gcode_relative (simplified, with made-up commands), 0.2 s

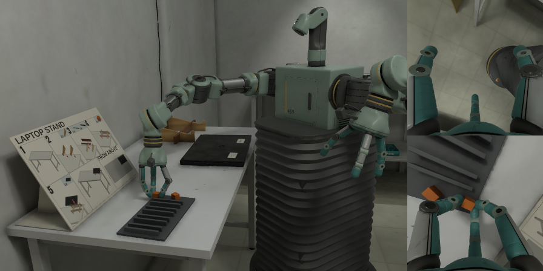R 680 -60 776, 14 10 -98, 57 -82 -1, 16, tips 0 -33 147, 7 3 148, -7 3 148. L 305 390 919, 31 -15 -94, 16 -97 20, 142, tips 0 82 147, 70 -41 147, -71 -41 146. Base. Camera 1040 931 1245, -47 -84 -27, -86 50 -5

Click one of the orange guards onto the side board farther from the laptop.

T1 G91 G1 X0.0 Y0.0 Z0.0 A0.0 B0.0 C0.0 S12.8
T1 M100 (thumb) 0.0 13.3 -5.3
T1 M100 (index) -17.4 -10.2 -14.2
T1 M100 (middle) 17.4 -10.2 -14.2
